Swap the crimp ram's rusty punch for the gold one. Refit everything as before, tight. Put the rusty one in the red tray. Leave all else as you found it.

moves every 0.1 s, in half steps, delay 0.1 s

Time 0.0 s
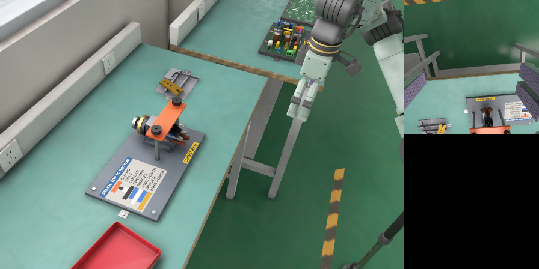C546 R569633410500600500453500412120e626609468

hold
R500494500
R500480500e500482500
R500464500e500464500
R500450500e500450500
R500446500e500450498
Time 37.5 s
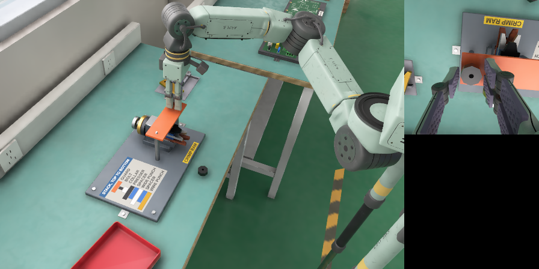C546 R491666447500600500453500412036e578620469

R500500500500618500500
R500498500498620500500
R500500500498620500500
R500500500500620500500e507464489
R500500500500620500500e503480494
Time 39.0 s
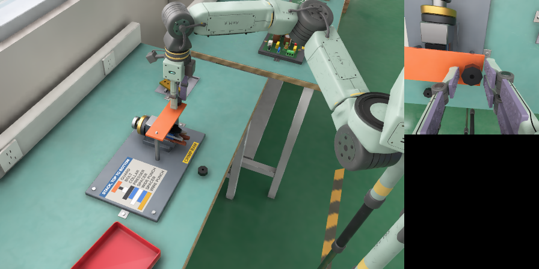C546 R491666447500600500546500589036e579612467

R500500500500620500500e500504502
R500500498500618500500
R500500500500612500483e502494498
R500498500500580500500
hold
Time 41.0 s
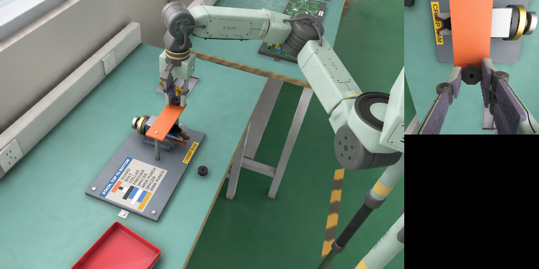C546 R491666448500600500401500517027e577622470

R500500498500378500500e502498500
R500500498500378500500e504486498
R500500498500376500500
R500500498500376500500e500502500
R500500498500378500500e502492498
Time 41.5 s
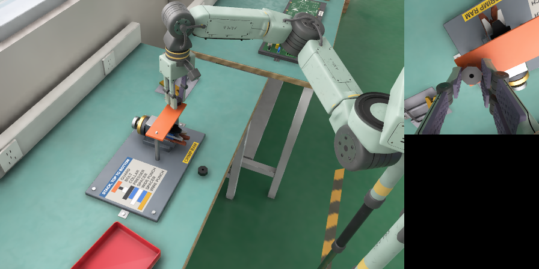C546 R491666447500600500439500421027e577622470

R500500498500376500500
R500500498500384500500
R500500498500426500500
R500500500500470500500
hold
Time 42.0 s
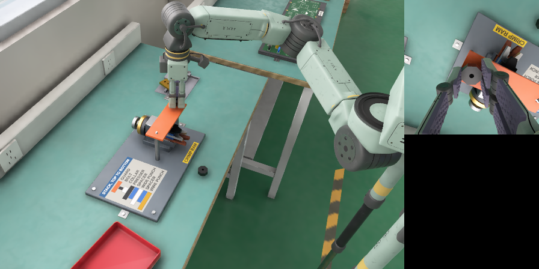C546 R491666447500600500510500401027e577624470

hold
R500500500500504500510
R500500500500516500509
R500500500500554500500
R500500500500592500500
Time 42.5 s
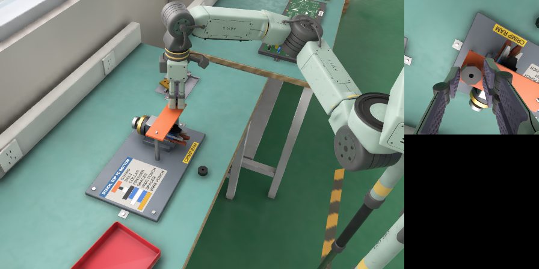C546 R491666447500600500495500400036e577623470

R502500500500614500500
R502500500500618500500
R500500500500618500500
R500500500498616500500e507470493
R500500500498618500500
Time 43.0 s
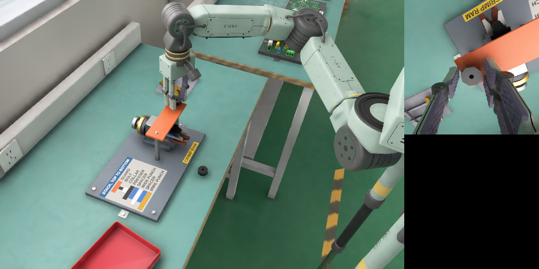C546 R491666447500600500412500452036e578617469

R500500500500618500500
R500500500500618500500
R500500500500620500500e502494498
R500500500500618500500
R500500500500620500500e498502500
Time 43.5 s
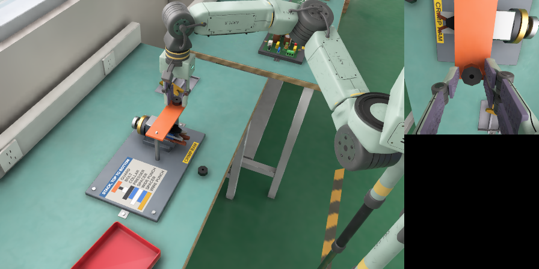C546 R491666447500600500409500542036e579612467

R500498500500620500500e500502502
R500500500498620500500
R500500500500620500500e500502500
R500500500500620500500
R500500498500620500500e498508502
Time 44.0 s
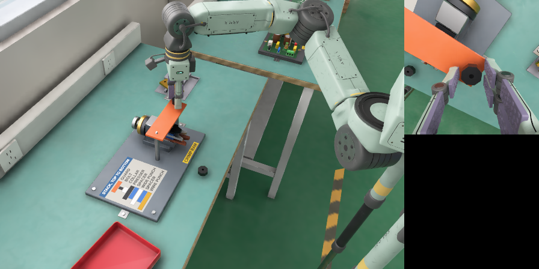C546 R491666447500600500502500600036e579612467

R500500502500620500500e498506502
R500502500500620500500
R500500500500620500500e500500500
R500498500500618500500e500502502
R500500500498612500483
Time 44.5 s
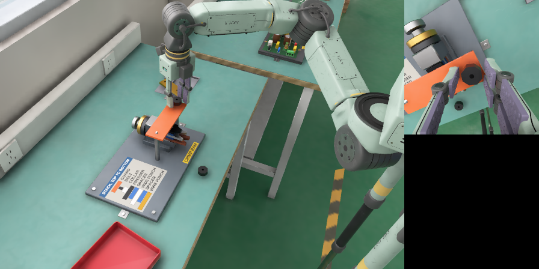C546 R491666447500600500588500548036e579612467

R500500500500580500500e500490496
Re498512504
R500500500500470500500e493536511
R500500500500414500500
R500500500500384500500e495522507
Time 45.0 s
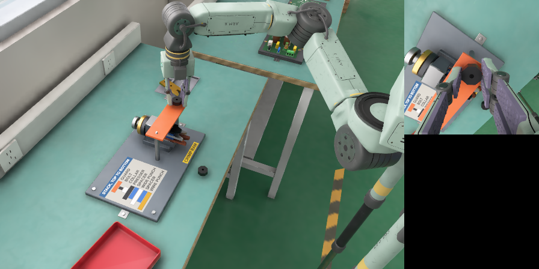C546 R491666447500600500595500531027e579614468

R500500500500378500500
R500500500500378500500
R500500500500378500500
R500500500500376500500
R500500498500378500500
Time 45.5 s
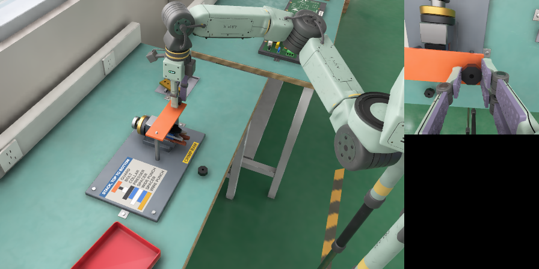C546 R491666447500600500508500600027e577621470

R500500498500380500500e498512502
R500500498500376500500
R500500500500380500500e504488498
R500500500500380500500
R500500500500378500500
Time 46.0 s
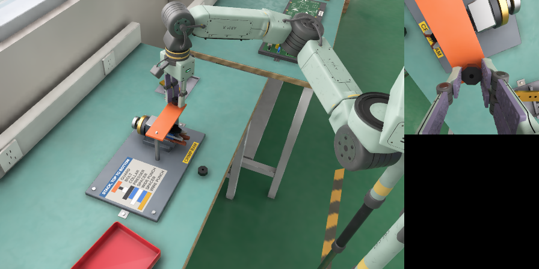C546 R491665447500600500417500555027e577622470

R500500498500378500500e502498500
R500500498500378500500e504488498
R500500498500380500500
R500500498500376500500e498510502
R500500498500376500500e502494500
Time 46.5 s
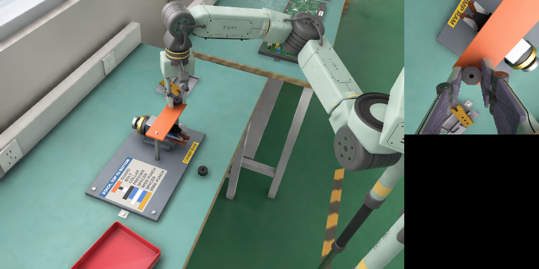C546 R491665447500600500412500453027e577623470

R500500498500378500500
R500500500500378500500
R500500500500378500500
R500500500500386500500
R500500498500426500500
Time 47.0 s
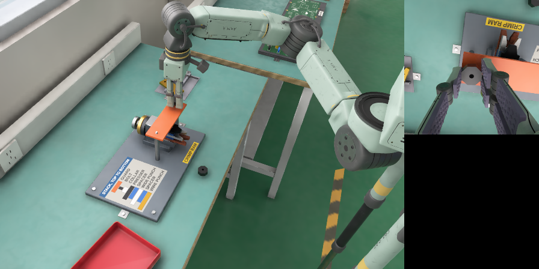C546 R491665447500600500498500400027e576625470

R500500498500470500500
hold
hold
R500500500500504500510
R500500500500516500509
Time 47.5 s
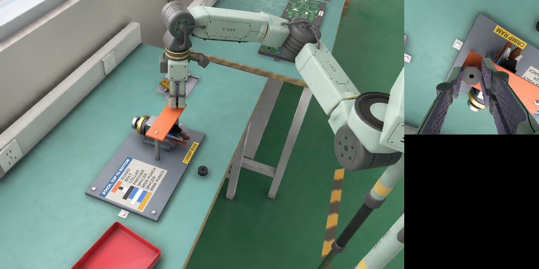C546 R491665447500600500511500401027e576626471

R500500500500554500500
R500500500500592500500
R500500500500612500500
R500500500500618500500e510472495
R500500500500620500500
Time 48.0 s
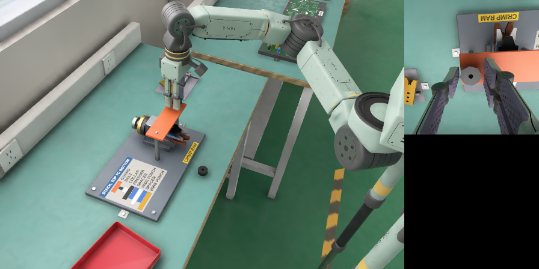C546 R491666447500600500439500420036e577622470

R500500500500620500500
R500500500500618500500
R500500500498620500500
R500500500498618500500
R500498500500618500500
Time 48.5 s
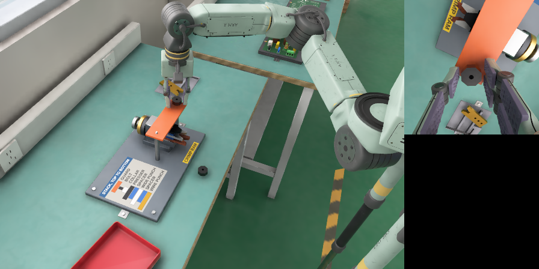C546 R491666447500600499401500513036e579615468

R500500500500620500500
R500500500500620500500e504490498
R500500502500620500500
R500500500500620500500e500504502
R500500500500620500500e500506502
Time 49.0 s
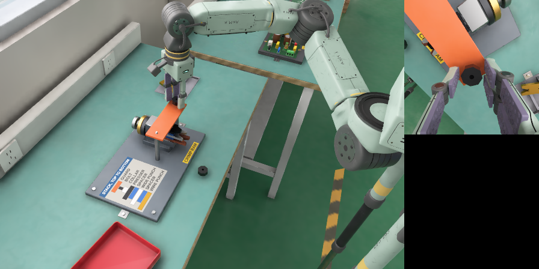C546 R491665447500600500462500593036e579611467

R500500498500618500500e500504502
R500500500500620500500e500504502
R500500500500618500500
R500502502500620500500e500502500
R500498502500620500500e500502500
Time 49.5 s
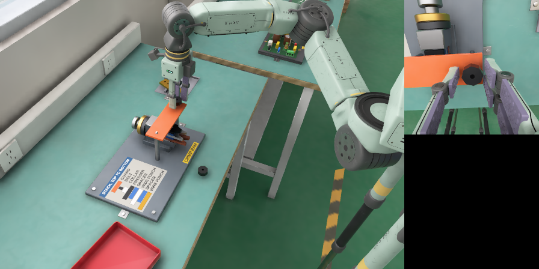C546 R491666447500600500562500579036e579611467

R500500498500618500500e500502500
R500500500500614500483e498506502
R500500500500578500500
hold
R500500500500470500500
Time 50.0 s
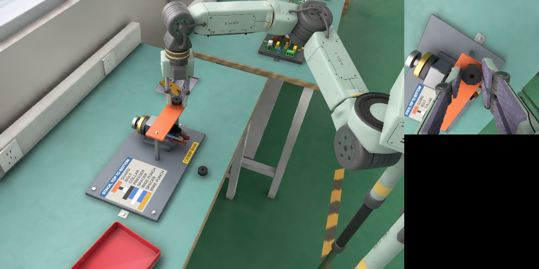C546 R491666447500600500599500514028e579612467

R500500500500420500500
R500500500500392500500
R500500500500386500500
R500500500500386500500e493534509
R500500500500384500500
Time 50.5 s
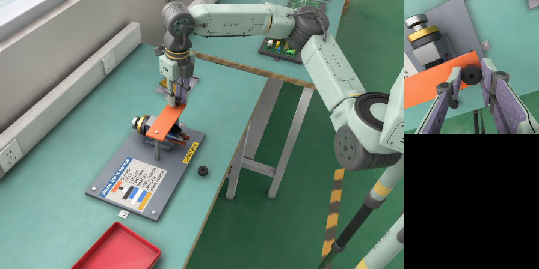C546 R491665447500600500563500578027e578617469

R500500500500384500500
R500500500500384500500
R500500498500384500500e500498500
R500500498500386500500
R500500500500386500500
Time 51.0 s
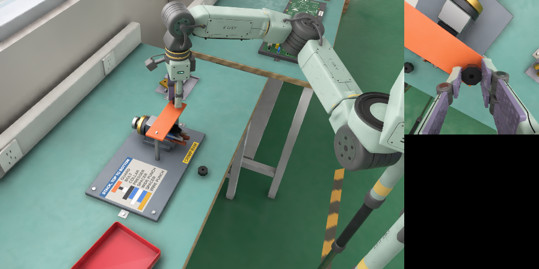C546 R491665447500600500457500590027e577622470

R500500500500386500500e496508500
R500500500500384500500e504488498
R500500498500384500500
R500500498500386500500
R500500498500384500500e500494498
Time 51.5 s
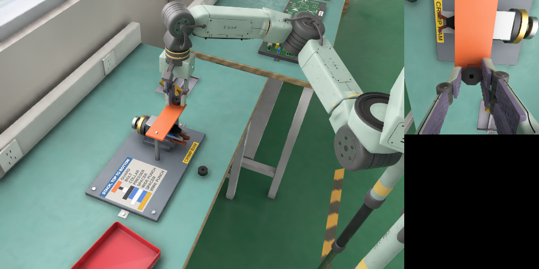C546 R491665447500600500401500511027e577623470

R500498498500386500500
R500498500500384500500e500500500
R500496500500386500500e496504500
R500496498500386500490e502488498
R500494498500386500500
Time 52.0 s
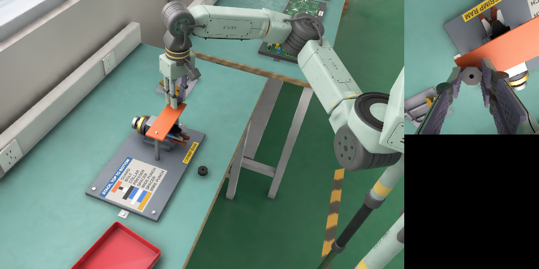C546 R491665447500600500430500429027e577622470

R500494498500392500500
R500498500500428500500
hold
hold
hold
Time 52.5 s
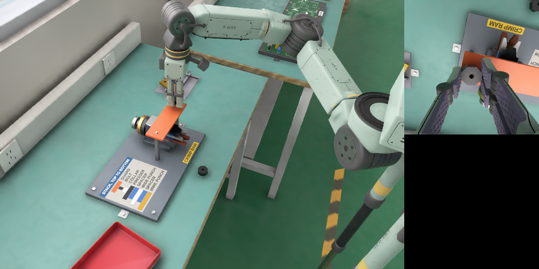C546 R491665447500600500484500401027e577623470

R500500500500500500500
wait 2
R500496500
R498492500
R498482500
R502476500
R510476495500504500500
R521482486500508500500
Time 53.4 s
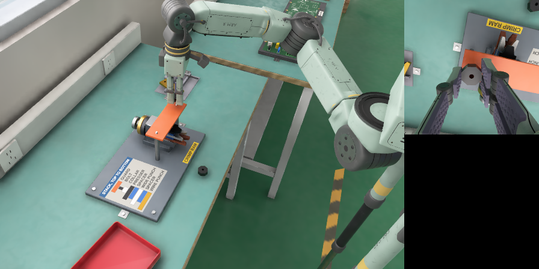C546 R492661447500600500484500401027e577621470

R545500467500520500500
R571518446500530500500
R589542434498540500500e570500516
R591560434498544498500
R582586441498546498500
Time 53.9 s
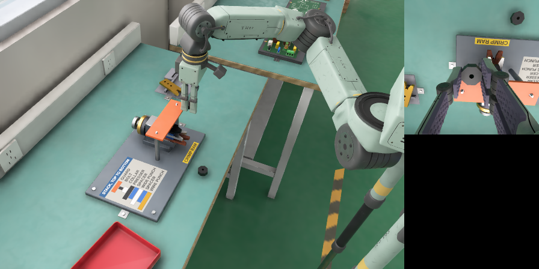C546 R507665436499600501461500408027e590620473

R563602451498544498500
R543610467498540498500
R528606479498534498500
R513580491498520500500
R506556495498510500500
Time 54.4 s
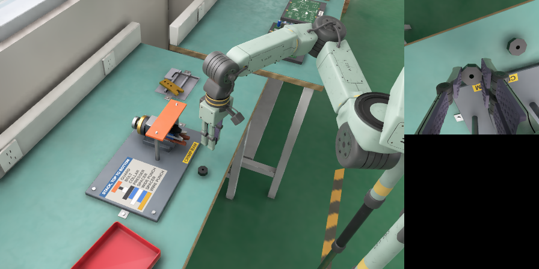C546 R519690426501600500432500427027e595628475

R502532500
R500520500
R500508500
R500502500502500502513
hold
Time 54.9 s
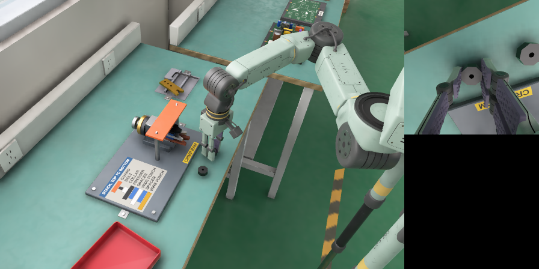C546 R520697426500600500430500428027e596631475

R500500500500500500500
hold
hold
hold
R500492500
R500480500
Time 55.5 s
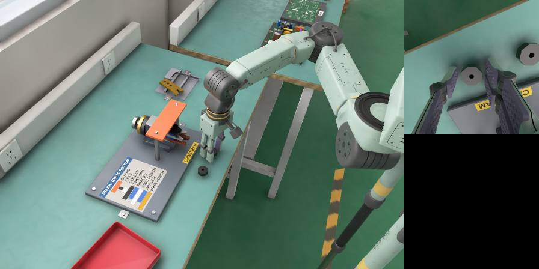C546 R520697426500600500430500428040e596630475

R500462502500502500500
R500444500500508500500
R498420500500526500500
R492402501500546500530
R472396503500566500500
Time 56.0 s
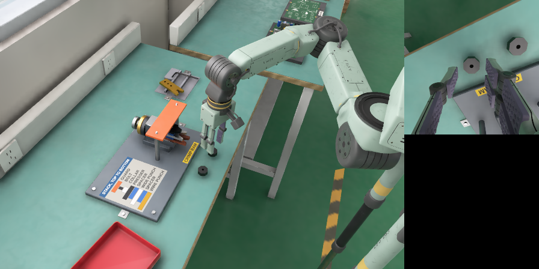C546 R520685426500600500425500434040e596625474

R450404503500576498500
R416422505500584498500e429458476
R392446508500584500500e407480474
R380472509500580500500
R384484509500572500500
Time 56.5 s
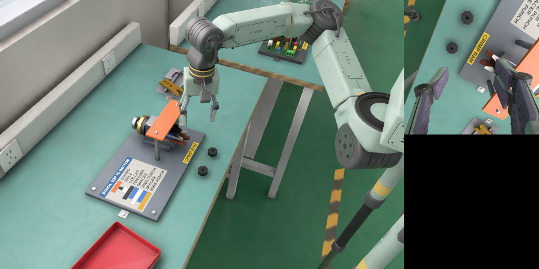C546 R501662428500600500400500502070e579611467

R410490506500556502500
R438494505500538502500
R472500503500518502500
R490502501
hold
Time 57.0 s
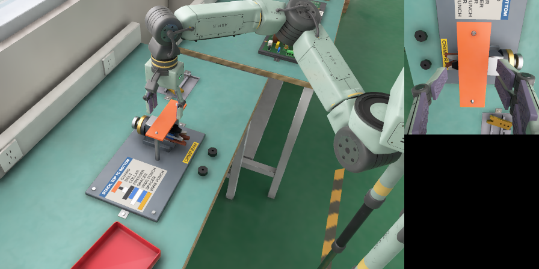C546 R484660429501600499407501537070e568609461

hold
hold
hold
R500508500
R500520500
R500532502
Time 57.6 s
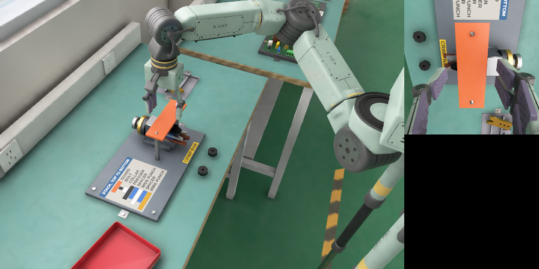C546 R484661429500600499407500537070e568609462

R500538502502500500500
R500532500
R500518498
R500506500
hold
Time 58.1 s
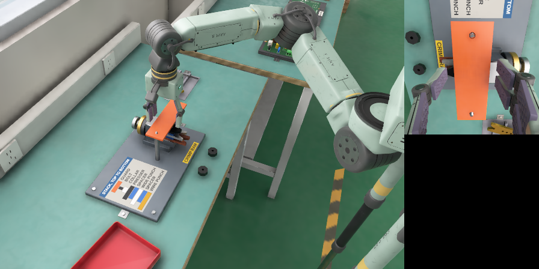C546 R484668429500600500407500537070e568612463

hold
R500500500500500500474
hold
hold
hold
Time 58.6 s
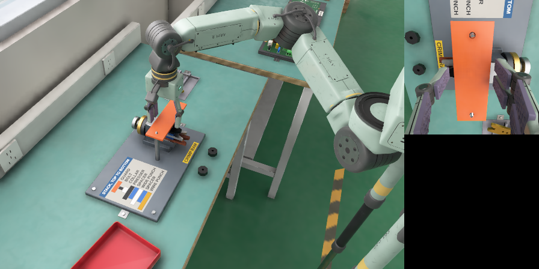C546 R484668429500600500407500537056e568612463

hold
hold
hold
R500500500500500500492
hold
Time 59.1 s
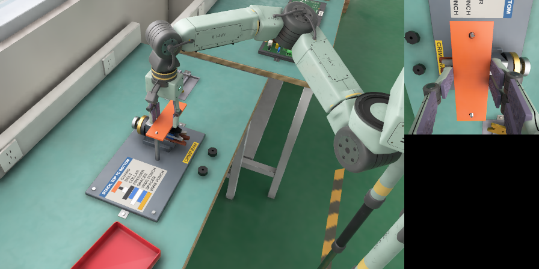C546 R484668429500600500407500537051e568612463

hold
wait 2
R500494500
R500488500
R500480500
R500474500
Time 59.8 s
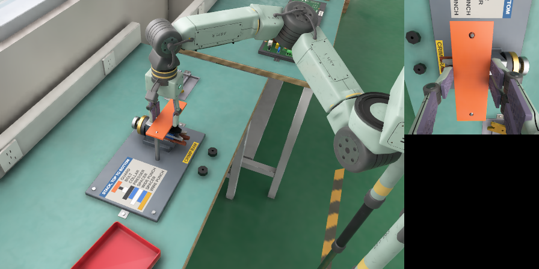C546 R484666429500600500407500537051e568611462

R500468500
R500468496
R504474481e498500498
R512482459e490514501
R522498423e486512498
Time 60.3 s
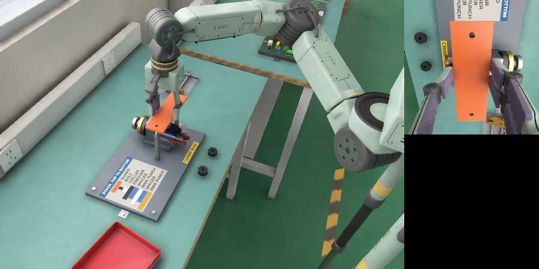C546 R485660425500600500407500537051e567610462

R530512392e481500490
R533528378e474494483
R533542380e460518486
R534564384e449544490
R530580390
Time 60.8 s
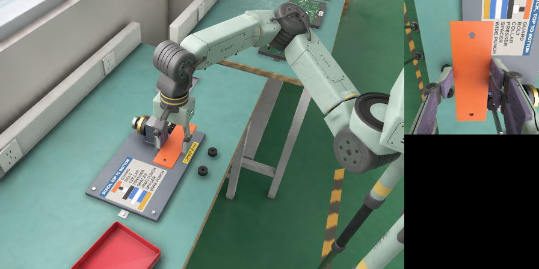C546 R493668397500600501407500537051e558614458

R529592394
R528592402
R523586417
R519578434
R510558465
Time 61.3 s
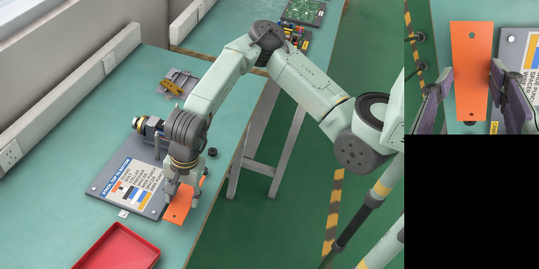C546 R499690373500600501407500537051e545621451

R506544485
R502526498
R500516500
R498508500
R498504500500500500517
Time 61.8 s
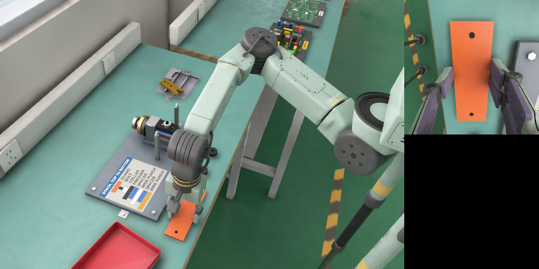C546 R500697371500600500407500537051e543624450

hold
hold
hold
hold
hold
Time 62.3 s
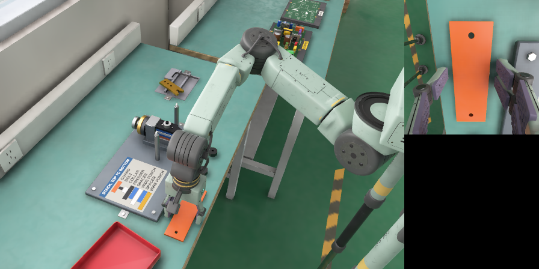C546 R500698371500600500407500537068e543625450

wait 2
R500492500
R500482500
R500464504
R499452510500506500500
R495444531500520500500
R492444555500536500462
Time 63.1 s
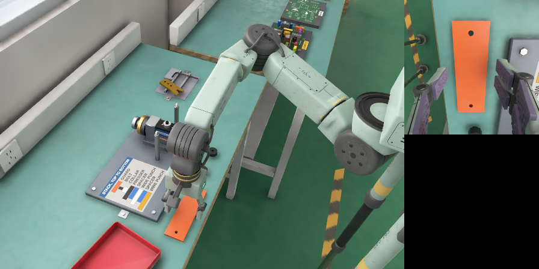C546 R500690373500600500408500540068e546620451

R487444586500556500500
R485444604500568500500
R482444615500574500500e573474538
R484446614500574500500e560504538
R484448612500574500500e554508532
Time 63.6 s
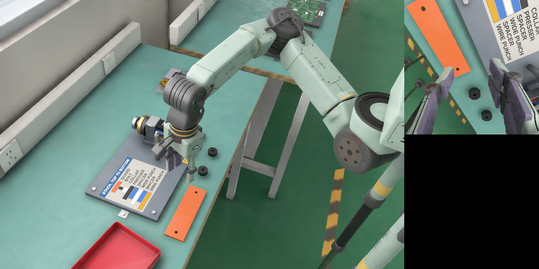C546 R496675397500600500442500581042e563614461

R482450615500574500500
R482456613500572500500
R485464604502566500500
R489476582502552500500
R493486551502534500500
